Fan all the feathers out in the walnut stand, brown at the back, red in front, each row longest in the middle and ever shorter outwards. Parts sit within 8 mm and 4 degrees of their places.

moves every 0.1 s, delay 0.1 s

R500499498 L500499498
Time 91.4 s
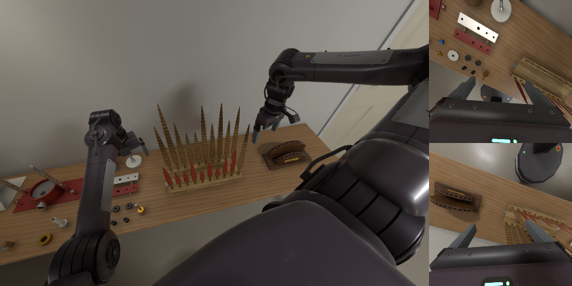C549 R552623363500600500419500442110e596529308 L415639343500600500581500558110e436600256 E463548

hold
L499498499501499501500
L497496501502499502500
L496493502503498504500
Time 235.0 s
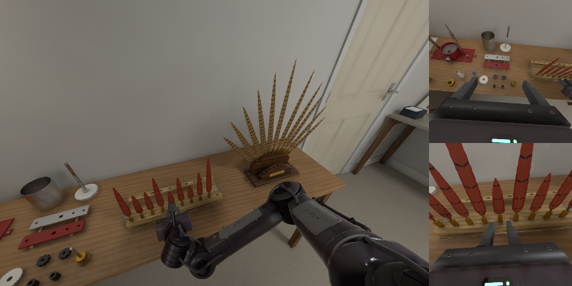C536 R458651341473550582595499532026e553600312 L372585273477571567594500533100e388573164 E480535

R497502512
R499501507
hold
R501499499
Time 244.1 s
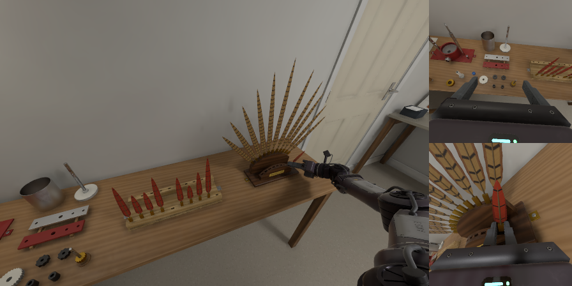C536 R602650404441539570572564525015e606584293 L371585273477571567594500533100e387573164 E480535

R506494477
R498494473501500498511
R481496475502500497500
R463498477502500496500
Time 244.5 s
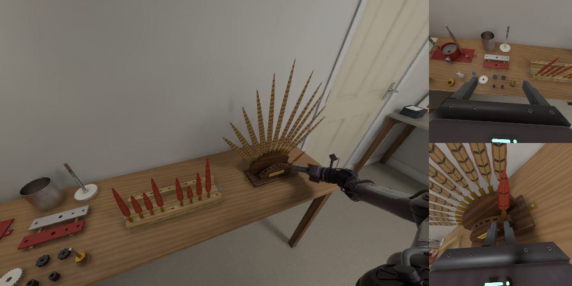C536 R602648395442539571574563526015e613577286 L371585273477571567594500533100e387573164 E480535

R453499478502500495500
R450499478502500494500
R449500478502500494500
R449499478502499494500
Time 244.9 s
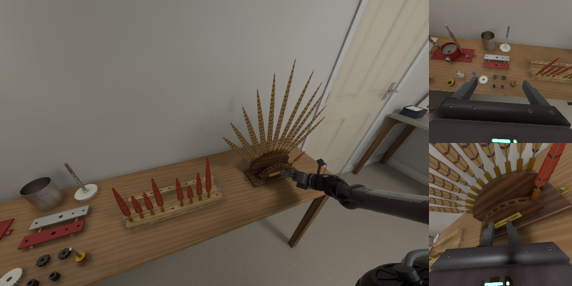C536 R582648386446542573579556527026e618567279 L371585274477571567594500533100e387573164 E480535

R450499478502499494500
R450500477502500494500
R450500477502500495500
R450500478502499495500
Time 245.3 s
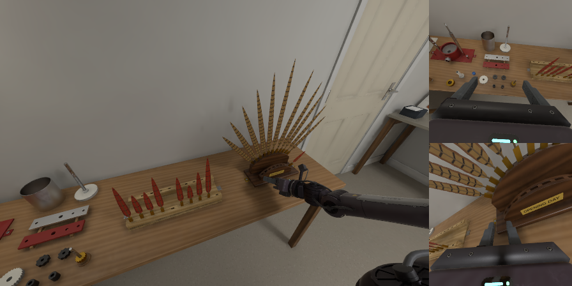C536 R560648377449545574583547528026e619564277 L371585274477571567594500533100e387573164 E480535

R450500479502500494500
R451499479502500494500
R450499478502500495500
R451500478503500494500e490520514
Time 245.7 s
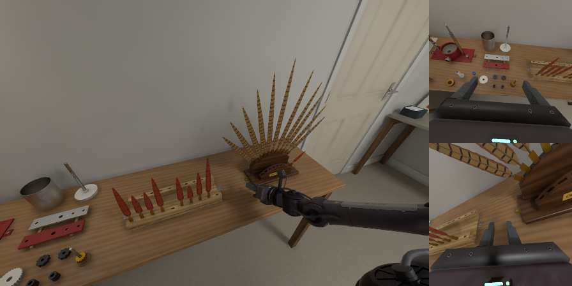C536 R535649367454547575587538530026e617569281 L371585274477571567594500533100e387573164 E480535

R451500478503500494500e487522517
R451499479502500494500
R451500478502500495500
R451500478502500495500
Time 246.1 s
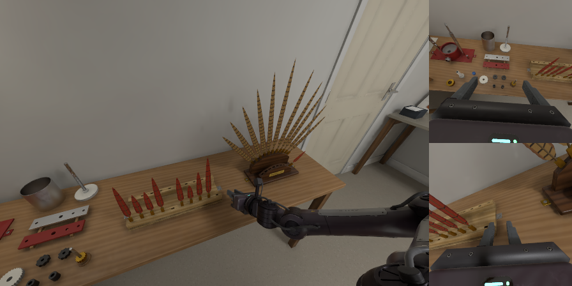C536 R516649359458548577590530531026e613577286 L371585273477571567594500533100e387573164 E480535

R451500478502500494500
R452499478503500494500
R452499478503500494500e458535519
R451500478502500494500e451533520
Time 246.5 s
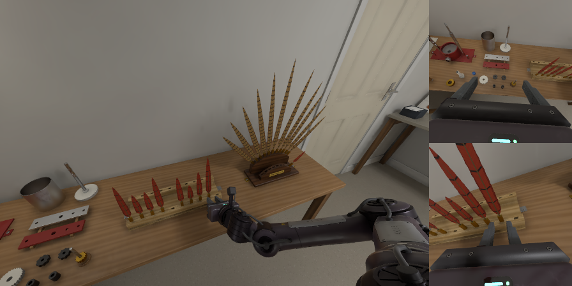C536 R494649350462549578592520532026e600593294 L371585273477571567594500533100e387573164 E480535

R451500479502500494500e444529519
R452500478503500494500
R452499478503500495500
R451499478502500495500
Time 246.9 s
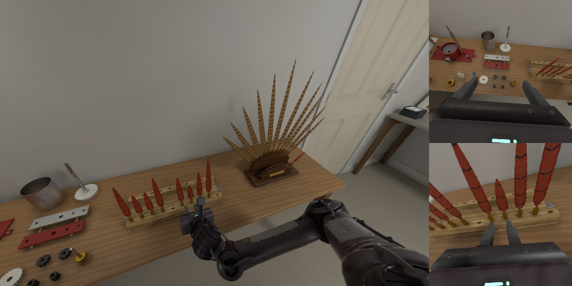C536 R473649341466550580594511533026e576605303 L371585273477571567594500533100e388573164 E480535

R451498479502500495500e425497514
R451499479502500495500e428485513
R450499481502500496500e438489502
R451500483501500497500
